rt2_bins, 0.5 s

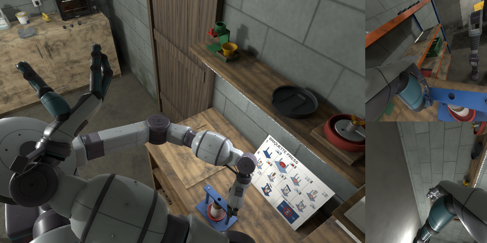R 230 -12 1047, 1 80 60, 100 2 -5, 119, tips 21 -14 152, 30 130 154, 6 130 155. L 671 -186 202, -1 0 -100, 69 73 0, 22, tips 22 -29 153, 22 -89 155, 9 -54 87. Base. Camera 248 -516 1331, 31 61 -73, 89 -46 -1

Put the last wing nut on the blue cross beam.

0 128 128 128 128 128 128 0 128 128 128 128 128 128 128 128 128 138 147 158 129 127 142 190 128 127 128 128 128 128 127 128 132 128 128 128
